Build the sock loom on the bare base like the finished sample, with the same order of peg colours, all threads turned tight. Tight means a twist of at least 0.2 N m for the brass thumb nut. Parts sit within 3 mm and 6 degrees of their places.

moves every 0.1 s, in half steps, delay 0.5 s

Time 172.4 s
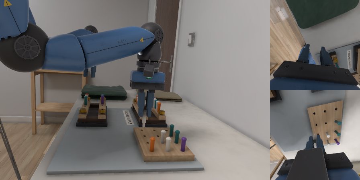C511 R508548394500600500599500514013e445503347 L439538517500600500593500462038e394502455

R430498607
R430498607
R433500602
R440500594
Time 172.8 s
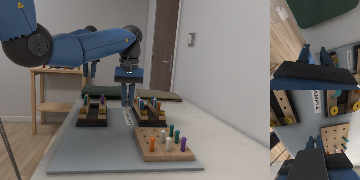C511 R493548417500600499599500515013e443501356 L439538517500600500593500462038e394502455

R451498576
R467498550
R482500529
R492500514
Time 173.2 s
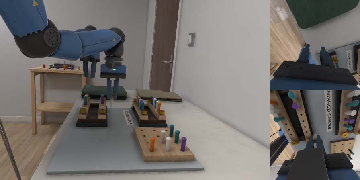C511 R478548441500600499599500515013e441497369 L439538517500600500593500462038e394502455

R497498505
hold
hold
hold
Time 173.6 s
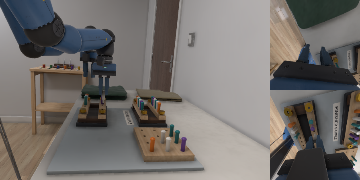C511 R468548456500600500599500515013e439489382 L439538517500600500593500462038e394502455

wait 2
R500506500
R500514500
R498518499
R500518500
R500518500
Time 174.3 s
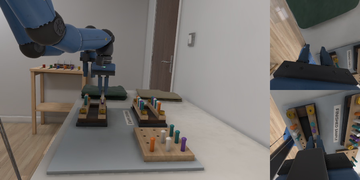C511 R468548457500600500599500515013e439489382 L439538517500600500593500462038e394502455

R500518500
R500514500
R500510500
R500504500
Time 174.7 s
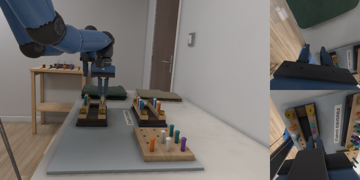C511 R468550457500600500599500515013e439489382 L439538517500600500593500462038e394502455

hold
hold
R501500498500500500515
hold
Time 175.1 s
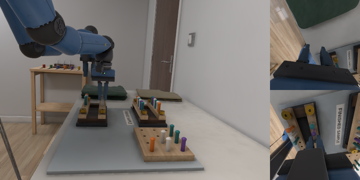C511 R468554457500600500599500515013e440489383 L439538517500600500593500462038e394502455

R500500500
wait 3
R498490499
R498470499
R501462498
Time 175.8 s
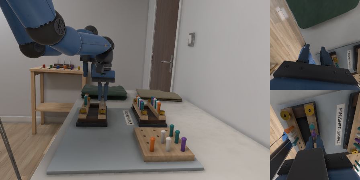C511 R468555457500600500599500515013e440489383 L439538517500600500593500462038e394502455

R502466497
R513476482
R533488462
R551498440
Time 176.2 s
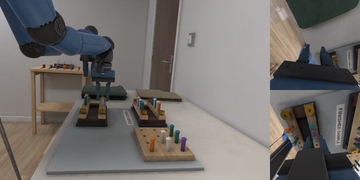C511 R468553457500600500599500515028e439489382 L439538517500600500593500462038e394502455

R565502420
R574500410
R576500406
R576500406
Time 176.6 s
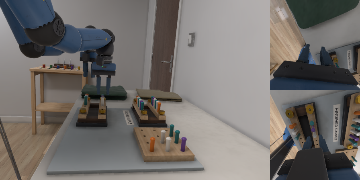C511 R469547455500600500599500515028e440490381 L439538517500600500593500462038e394502455

R577500409
R577500409
R575500408
R575500408
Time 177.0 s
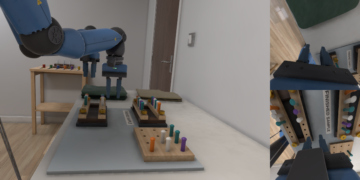C511 R485547436500600500599500515028e444497367 L439538517500600500593500462038e394502455

R575500408
R571500415
R566500423
R551510440
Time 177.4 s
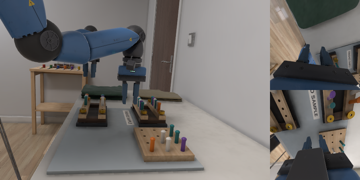C511 R499547418500600500599500515028e446499359 L439538517500600500593500462038e394502455

R531526461
R517542480
R508554491
R502552497
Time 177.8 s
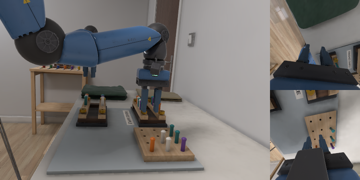C511 R516547398500600500599500515028e451500352 L439538517500600500593500462038e394502455

R500538500
R500522500
R500510500
hold
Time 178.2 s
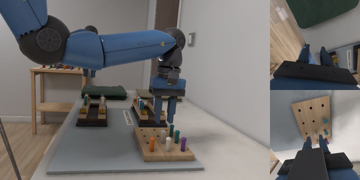C511 R524554388500600500599500515028e455499349 L439538517500600500593500462038e394502455

hold
hold
hold
R500500500500500500471
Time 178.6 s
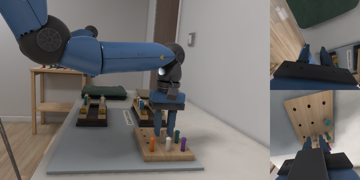C511 R524561388500600500599500515028e455499349 L439538517500600500593500462038e394502455

hold
hold
hold
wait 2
R500496500
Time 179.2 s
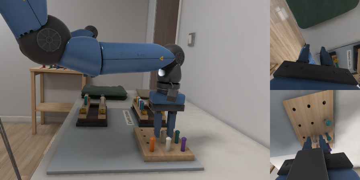C511 R524562388500600500599500515020e455499349 L439538517500600500593500462038e394502455

R500490500
R498480499
R497468501
R487460510
R467458527
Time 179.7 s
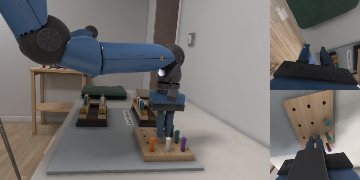C511 R524562388500600500599500515013e455499349 L439538517500600500593500462038e394502455

R441458546
R417458566
R403464577
R399474581
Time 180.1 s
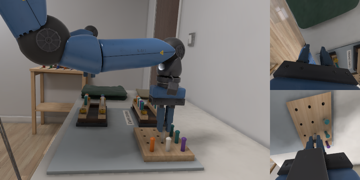C511 R524556388500600500599500515013e454499349 L439538517500600500593500462038e394502455

R400482582
R401492580
R400498582
R400500582
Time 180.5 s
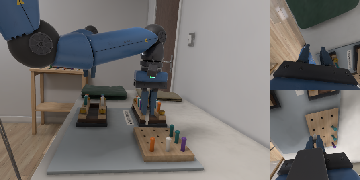C511 R510547400501600500599499515013e448501351 L439538517500600500593500462038e394502455

R400500582
R400504582
R404508580
R411514572
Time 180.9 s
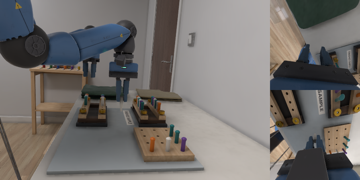C511 R485544421501600500599499515013e439502357 L439538517500600500593500462038e394502455

R429514558
R452512541
R472506523
R487502510
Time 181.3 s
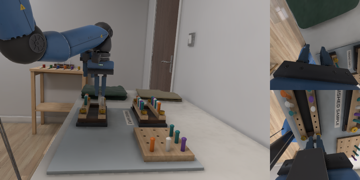C511 R463545438501600499599500515013e434500366 L439538517500600500593500462038e394502455

hold
hold
R500500500
hold
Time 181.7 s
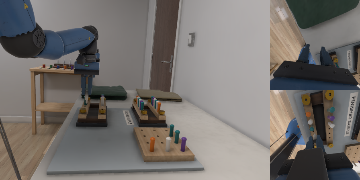C511 R451547448500600500599500514013e431497371 L439538517500600500593500462038e394502455

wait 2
R500508500
R500514500
R500518500
R500518500
R500518500
